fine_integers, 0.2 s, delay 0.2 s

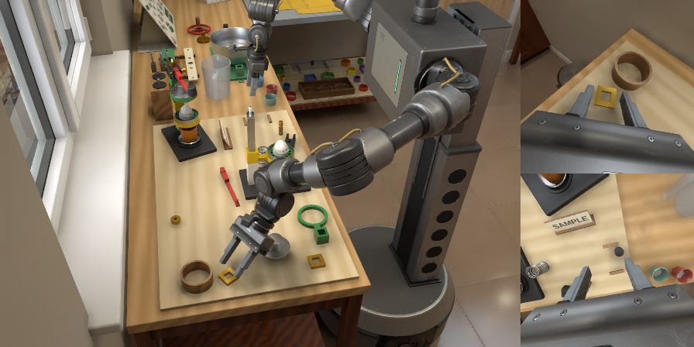R 484 -339 164, 18 1 -98, 1 -100 0, 61. L 649 371 52, 64 38 -67, 51 -86 0, 49. Base. Camera 701 1213 1046, -12 -76 -63, -99 17 -2
48353,-33899,16406,-31237,-155,-2769,6081,64942,37052,5206,-25859,-7095,-11560,4862,0,0,0

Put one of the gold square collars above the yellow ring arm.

48383,-34025,16406,-31289,-56,-2734,6081,65132,37225,4479,-25930,-7168,-11561,4862,1,0,-4
